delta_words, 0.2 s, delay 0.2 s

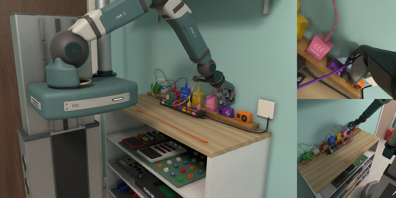R 357 303 1114, 17 98 7, 84 -18 51, 2, tips 18 34 106, 18 57 108, 6 45 63. Base. Camera 376, 0 24 97, 100 -1 0

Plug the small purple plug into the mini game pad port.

R down 1 near 1 tipaway 0 close 2t501510495i502490494m500500500
